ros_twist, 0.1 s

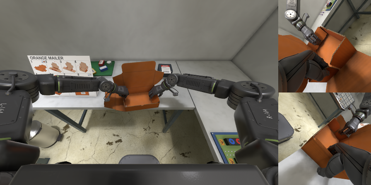R 534 -130 887, 19 -8 -98, -11 99 -10, 49, tips 13 19 104, 18 80 106, 3 80 105, -11 84 102, -23 78 91. L 524 105 899, 23 3 -97, -15 99 -1, 0, tips 12 -32 104, 20 -41 105, 5 -41 104, -8 -36 47, -18 -35 43. Base. Head 0 52. Camera 126 -1 1448, 62 0 -78, 0 -100 0

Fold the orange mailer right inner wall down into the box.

right_twist: {linear: {x: 0.005, y: 0.013, z: -0.011}, angular: {x: 0.12, y: -0.03, z: 0.03}}
right_gripper: {position: 0.042}
right_thumb: {thumb_x: 0.000, thumb_y: 0.012, thumb_z: -0.006}
right_index: {index_x: -0.007, index_y: -0.020, index_z: -0.001}
right_middle: {middle_x: 0.000, middle_y: -0.013, middle_z: 0.000}
right_ring: {ring_x: 0.000, ring_y: 0.000, ring_z: 0.000}
right_little: {little_x: -0.001, little_y: -0.016, little_z: 0.002}
left_twist: {linear: {x: 0.000, y: 0.000, z: 0.000}, angular: {x: 0.00, y: 0.00, z: 0.00}}
left_gripper: {position: 0.000}
left_thumb: {thumb_x: 0.000, thumb_y: 0.000, thumb_z: 0.000}
left_index: {index_x: 0.000, index_y: 0.000, index_z: 0.000}
left_middle: {middle_x: 0.000, middle_y: 0.000, middle_z: 0.000}
left_ring: {ring_x: 0.000, ring_y: 0.000, ring_z: 0.000}
left_little: {little_x: 0.000, little_y: 0.000, little_z: 0.000}
cmd_vel: {linear: {x: 0.000, y: 0.000}, angular: {z: 0.00}}
head: {pan: 0.00, tilt: 0.00}
